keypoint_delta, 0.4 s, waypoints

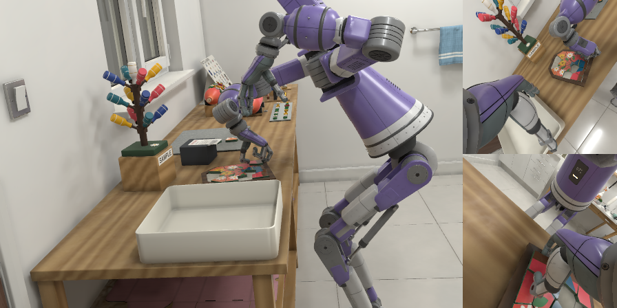R 30 540 1754, -9 100 0, 99 9 3, 25, tips 16 19 107, 16 74 108, 6 45 63, -10 43 56. L 69 276 1454, 21 94 -25, 86 -30 -41, 96, tips 15 12 123, 21 -106 124, 4 -106 125, -12 -107 122. Base. Camera 560, -3 27 96, 99 11 0

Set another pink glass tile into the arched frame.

R500502499514502501485500500t500505499i501495499m500500500r500500500 L500500500 B500500500
